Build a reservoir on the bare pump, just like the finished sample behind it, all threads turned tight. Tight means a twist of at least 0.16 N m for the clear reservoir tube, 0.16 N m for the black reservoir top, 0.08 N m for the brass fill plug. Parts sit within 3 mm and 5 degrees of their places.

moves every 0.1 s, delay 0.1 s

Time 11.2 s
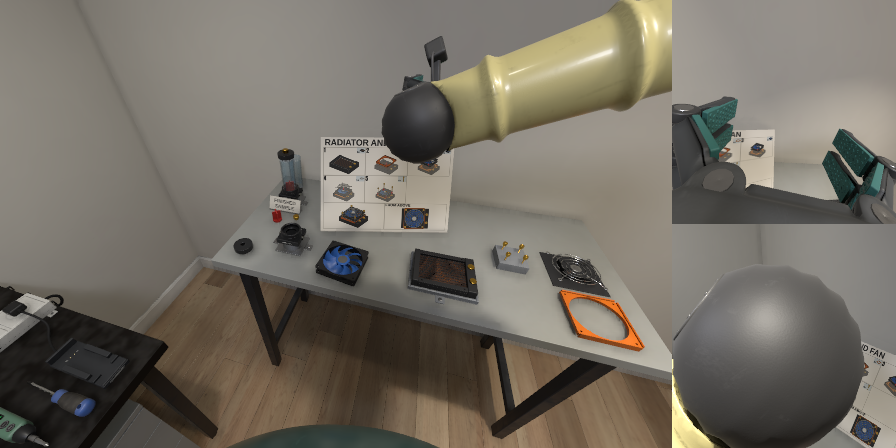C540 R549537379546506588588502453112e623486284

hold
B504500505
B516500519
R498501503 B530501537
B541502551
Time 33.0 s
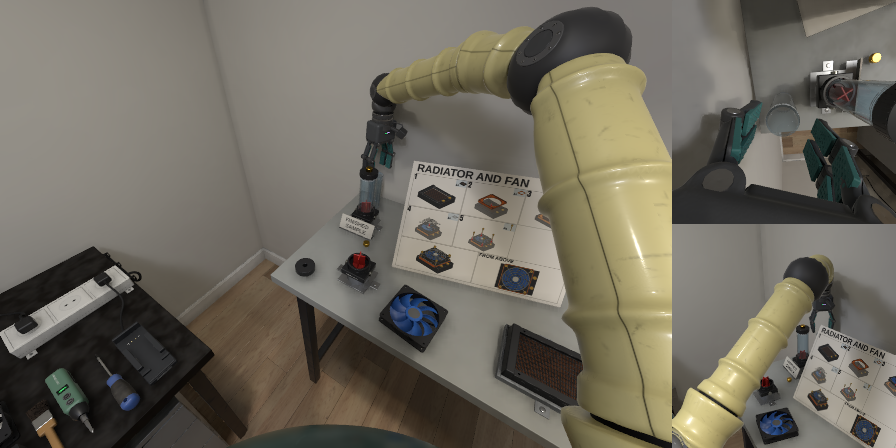C540 R531611455500600500419500441066e568521345

R501526502
R500525501
R500521499
R500516499
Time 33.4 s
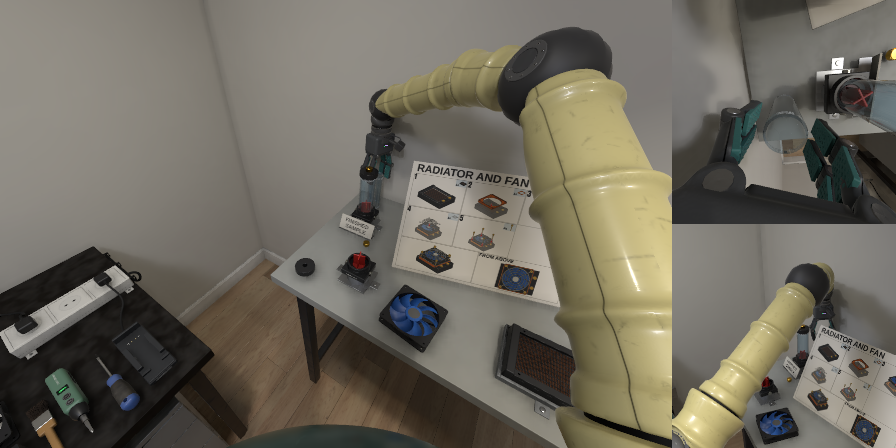C540 R531622456500600500419500441066e567526348

R500509499
hold
hold
R500499500500500500460
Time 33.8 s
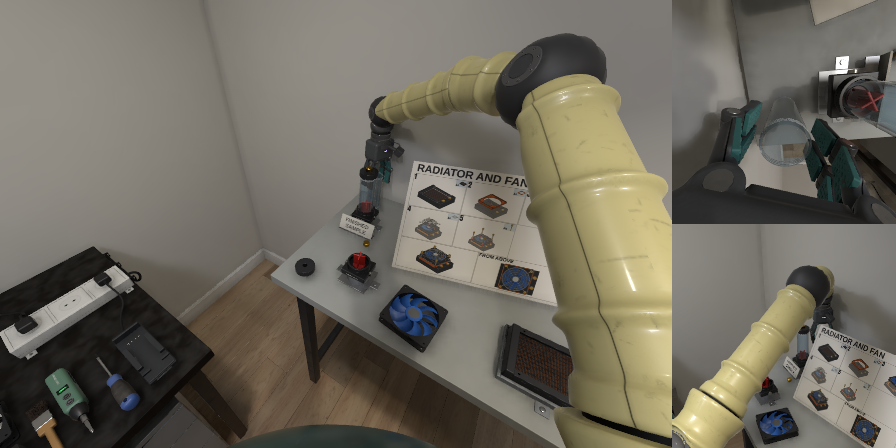C540 R531625456500600500419500441066e567528348

R500499500500500500460
R500500500500500500460
R500500500500500500460
R500500500500500500490
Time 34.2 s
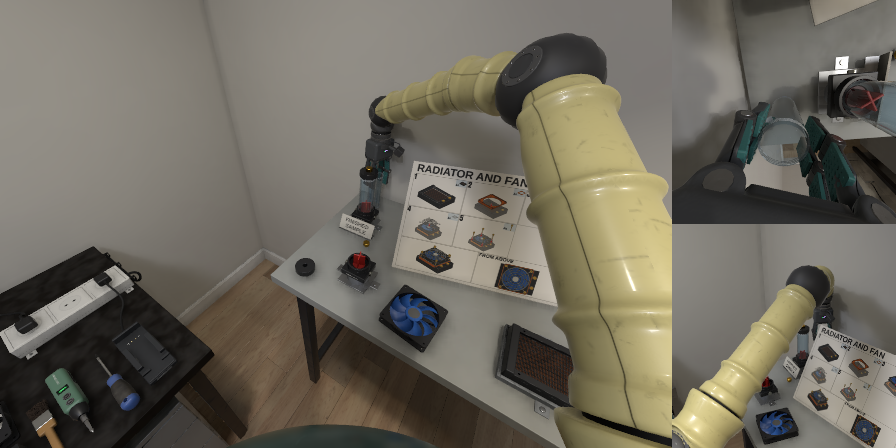C540 R531625456500600500419500441048e568528348

R499500500500500500490
R499500500500500500490
hold
hold
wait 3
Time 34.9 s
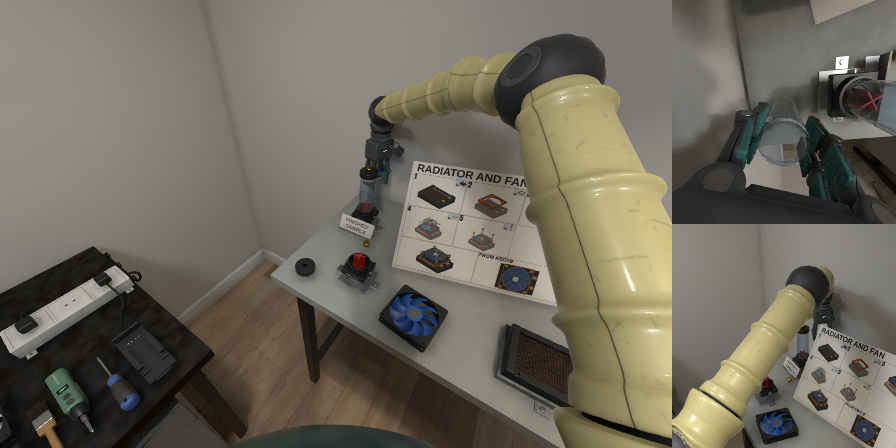C540 R531625456500600500419500441048e567528348

R500493500
R500486500
R500478499
R500477499
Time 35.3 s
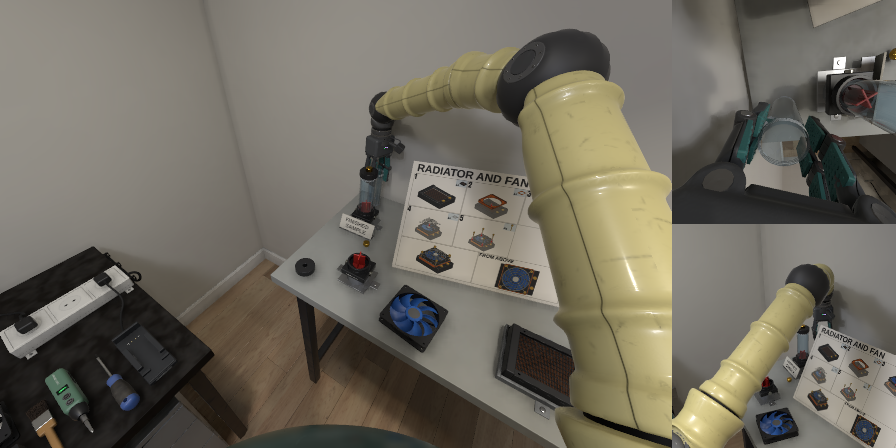C540 R531622456500600500419500441048e567526348

R500485500
R499495500
hold
hold
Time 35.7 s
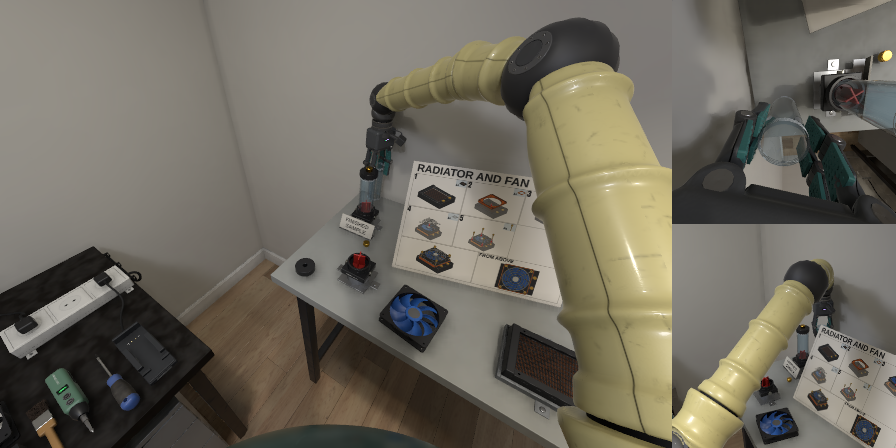C540 R531616456500600500419500441048e567524346

hold
hold
R501486498501493500500e508493496
R502470496504485500500e514482488
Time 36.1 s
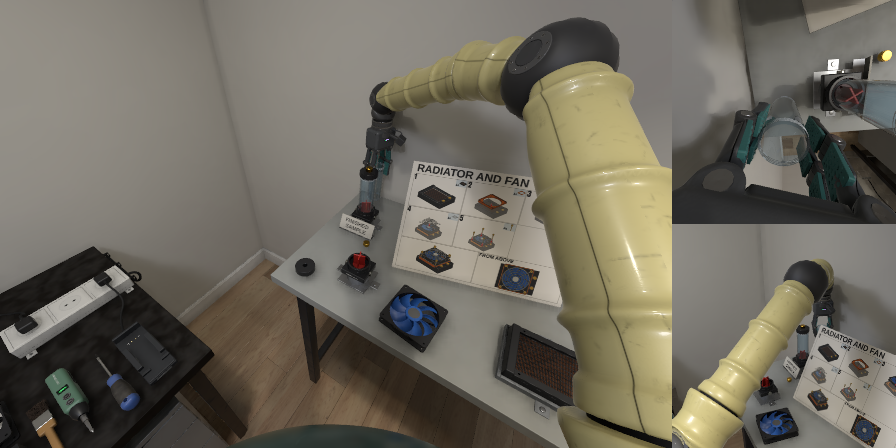C540 R531615455500600500420500440048e567524346

R504455490513476499500e525460472
R504449483521468498500
R505444477525464495500
R505445473525462491500
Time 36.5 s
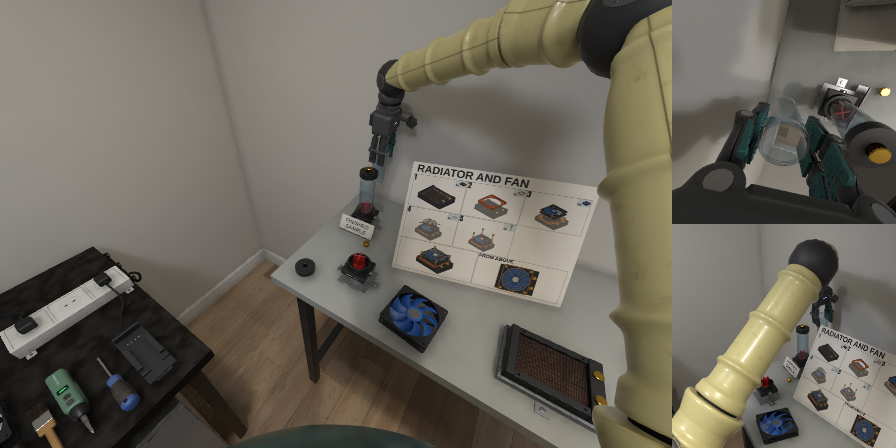C540 R533596451499597523450519415048e578508335

R504448469518460488500e539463449
R502452464509459485500e539478459
R500459458503459482500e536485465
R496466452501459481500e532489469
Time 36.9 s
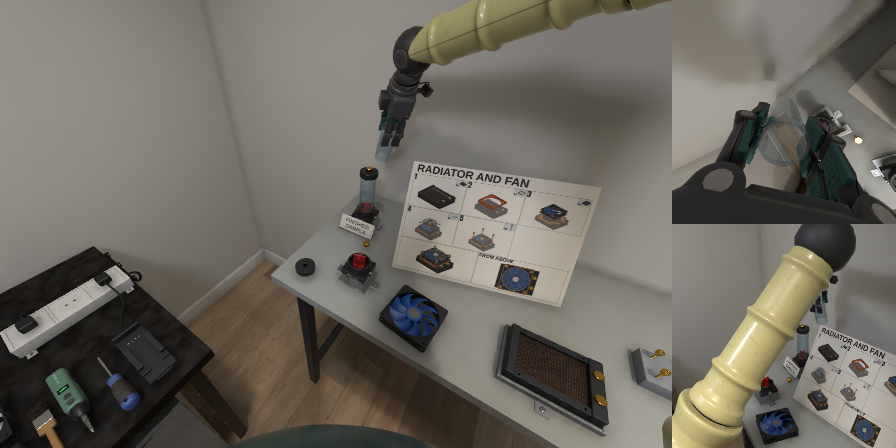C540 R535574436495590544513544411048e594491313

R488479447500459481500e529494473
R483494444499458482500
R480509445499458482500
R478518447499458483500
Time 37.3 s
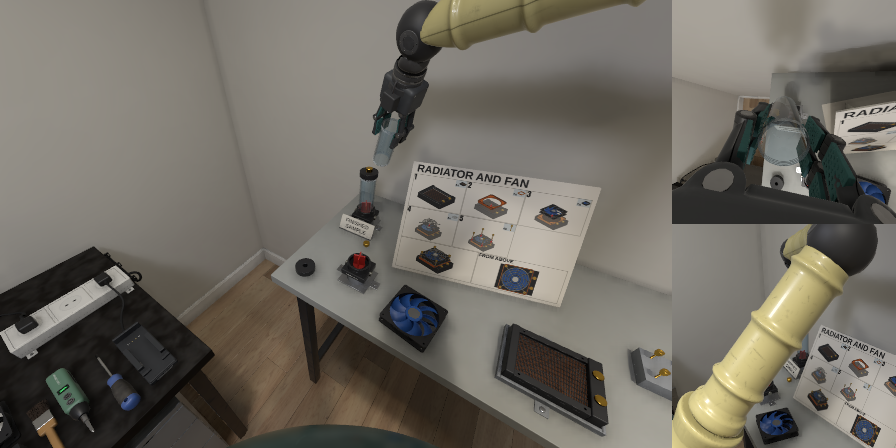C540 R530568412494590543573533441048e608487300

R477525449497458484500
R478529450493459484500e514515509
R480534452485460485500
R481537453478460486500
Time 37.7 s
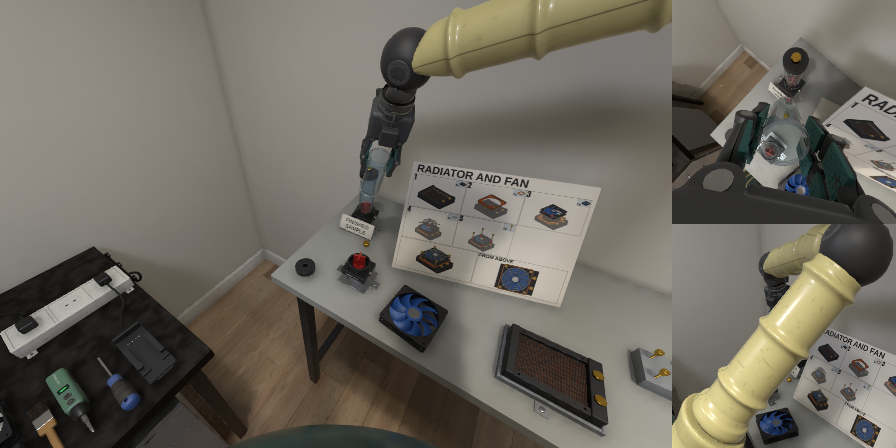C540 R520578390493594533600509497048e615490299

R482538458477462489500
R484539463480466492500
R489535474487474495500
R494529485494483498500e499518519
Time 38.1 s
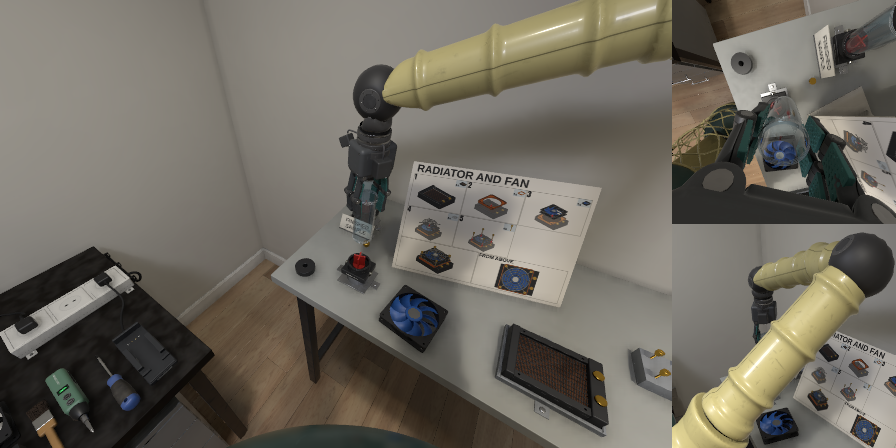C540 R514595372499600503588499548048e613499311

R497516494498492500500e501512511
R499506499499498500500
hold
hold
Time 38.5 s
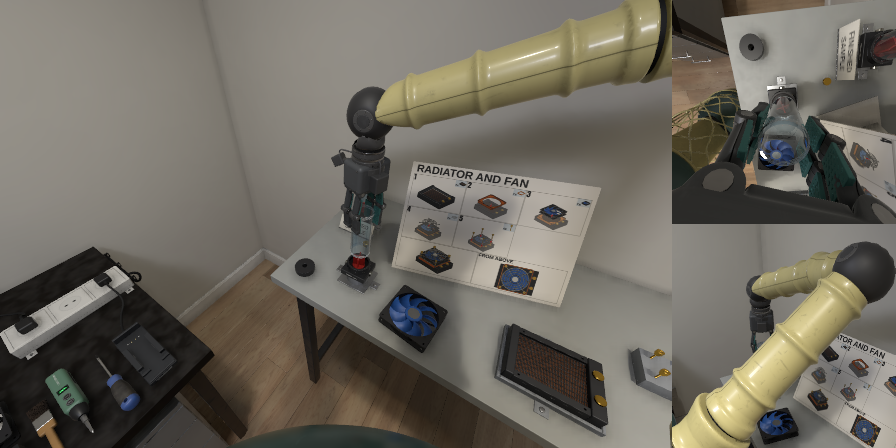C540 R513601370500600500582500558048e613504316

R500508498
R500516497
R499519498
R499518500
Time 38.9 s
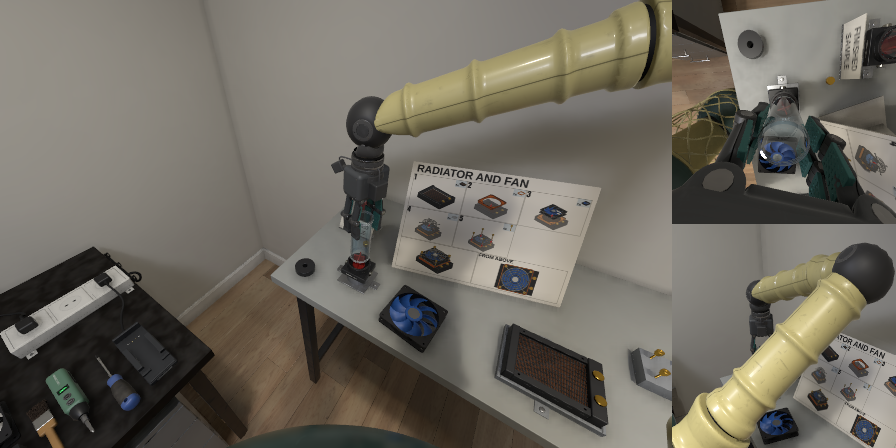C540 R513605369500600500582500558048e612505317

R500513500
R500508500
R500504500
hold
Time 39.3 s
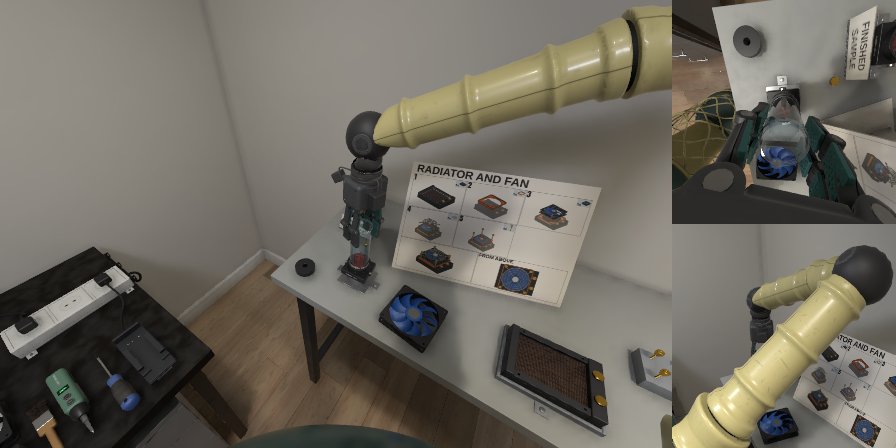C540 R512610369500600500582500558048e611506320

hold
R500501500500517500500
R499500500500535500500e489486494
R499500499500546499500
R499500500500553499500
